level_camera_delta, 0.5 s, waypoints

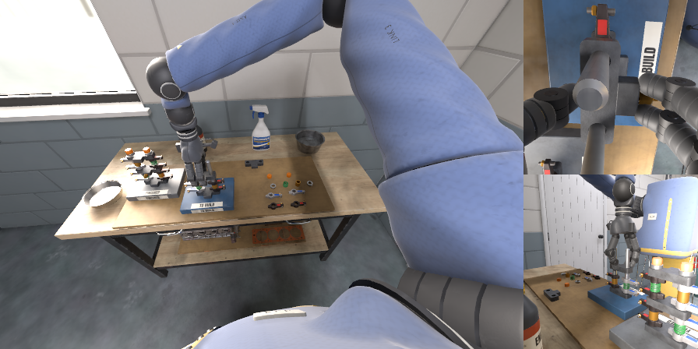R -236 493 477, -1 100 -1, 9 0 -100, 46, tips 0 -36 176, 15 33 178, -15 33 178. Base. Head -15 45. Camera 656, 0 72 70, 100 0 0

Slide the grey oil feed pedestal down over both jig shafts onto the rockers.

R500524500500500500499t500498500i500500500m500500500 B500500500
